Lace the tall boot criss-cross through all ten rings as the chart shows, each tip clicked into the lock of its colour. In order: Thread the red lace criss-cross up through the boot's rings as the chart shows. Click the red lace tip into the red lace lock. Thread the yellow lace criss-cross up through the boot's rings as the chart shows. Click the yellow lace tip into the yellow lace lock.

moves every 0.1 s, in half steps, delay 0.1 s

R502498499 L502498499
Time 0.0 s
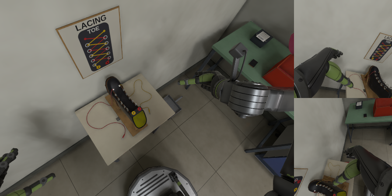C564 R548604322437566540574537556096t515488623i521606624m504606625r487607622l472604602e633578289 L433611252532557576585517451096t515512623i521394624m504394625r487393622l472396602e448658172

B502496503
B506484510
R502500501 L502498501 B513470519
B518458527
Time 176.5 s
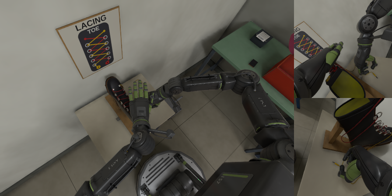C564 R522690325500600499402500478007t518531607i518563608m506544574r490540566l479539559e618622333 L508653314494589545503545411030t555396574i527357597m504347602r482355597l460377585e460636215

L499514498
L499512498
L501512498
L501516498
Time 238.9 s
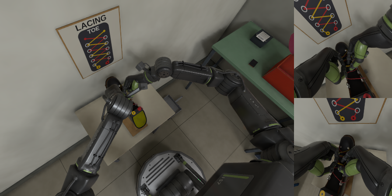C564 R491652323462564433438536570005t515533625i515562626m506544575r491540566l478539559e599622332 L485651321519598511561497421000t518464606i520450608m506456567r490459560l478460554e461622227

R501524510473504527500e529554487
R500528508472504525500i497519501e525554484
R500530506470504526500
R499532504470502524500i496518501
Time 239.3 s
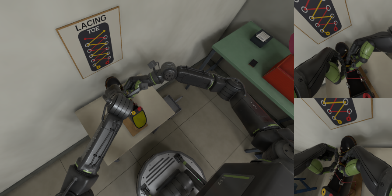C564 R491651323448542426432533566006t515533625i516563626m506544575r491540566l478539559e607632330 L485651321519598511561498421000t518464606i520450608m506456567r490459560l478460554e461621227

R497534505470502524500
R497536503470502524500i495517501
R496538501472500519500i495517501
R496538501478500509500i495516501
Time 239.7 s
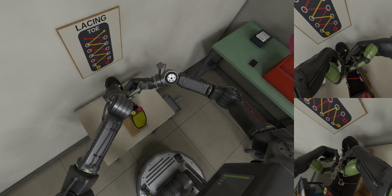C564 R491651323440516422427528562006t515533625i517564626m506544575r491540566l478539559e610644325 L485650321519598511561498421000t518464606i520450608m506456567r490459560l478460554e461621227

R496536501484498503500i495515500
Ri494515500
hold
R494534500491498492500
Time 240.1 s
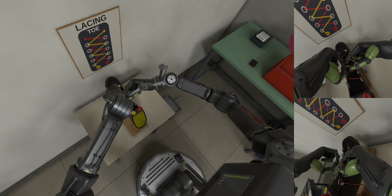C564 R491651323439508421425526561005t515533625i517561626m506544574r491540566l478539559e610649321 L485651321519598511561497421000t518464606i520450608m506456567r490459560l478460554e461621227

Ri493516500
hold
Ri492517500
hold
Ri492519501m501500500 L495504504
L493504504
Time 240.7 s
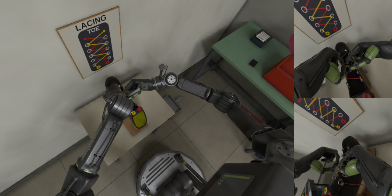C564 R491651323438508422426526561004t515532625i516559624m506544574r491540566l478539559e610649321 L485650321519598511561497421000t518464606i520450608m506456567r490459560l478460554e461621227

Ri492520502
Ri492521502
Ri492521501
hold
R496530499
R496526499494498493500m499500501
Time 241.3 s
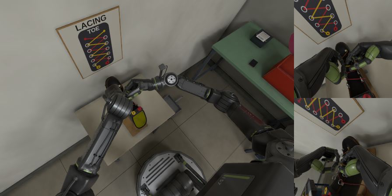C564 R491651323438508422426527561004t515533625i516560625m507544574r491540566l478539559e610649321 L485651321519598511561497421000t518464606i520450608m506456567r490459560l478460554e461621227

R498516499498498494500
R498508501501500496500
R499504502508502493500 L496500501502500501500
R497500505516504489500i493515500m500500499 L498500499
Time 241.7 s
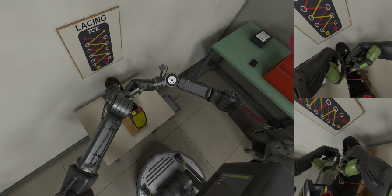C564 R491651323438512423427525563007t515533625i515565626m506544575r491540566l478539559e611648322 L484651322519598511561498421000t518464606i520450608m506456567r490459560l478460554e461621227

R498496507523506485500i493513500 L497500497503500503500
R498496509528506481500i494511500 L497500497506500505500
R500498506532506480500i494508499e502446527 L498498499506500505500
R501498504533508479500i495505499 L499498498505500503500
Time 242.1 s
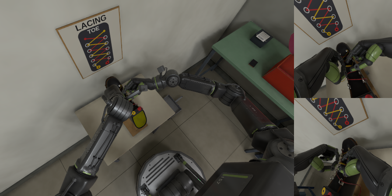C564 R491651323437532429432521570009t515532625i514570627m506544574r491540566l478539559e613640327 L484651321516598515561502421000t518464606i520450608m506456567r490459560l478460554e460622226

R502498506532508482500i495503499 L499498498503500503500
R501498504526506484500i496501500
R501498504519506488500i496500500
R503498503512504492500i497499499
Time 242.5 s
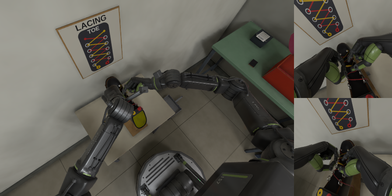C564 R491651324440554441437513577009t515532625i514569627m506544574r491540566l478539559e612632330 L483651321515598516561504421000t518464606i520450608m506456567r490459560l478460554e460622225

Ri497497499
Ri497497499
Ri497497499
Ri498496499
